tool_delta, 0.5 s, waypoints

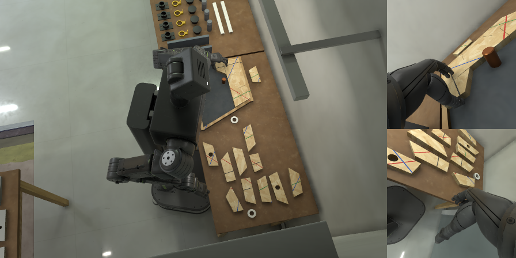R -28 1552 310, -32 95 5, 93 32 -16, 81, tips 13 -10 103, 18 89 104, 3 90 105, -11 90 102, -24 88 86. L 117 1609 1056, 28 96 3, -95 28 -17, 61, tips 13 -2 105, 20 -76 106, 5 -75 105, -8 -33 54, -18 -33 49. Base. Camera 1645, -2 93 38, 100 3 0

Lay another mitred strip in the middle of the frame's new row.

R500500500i500500500m500500500r500500500 L605523465492517567502t500501500i500498500m500499500r500499501l500500500 B500500500
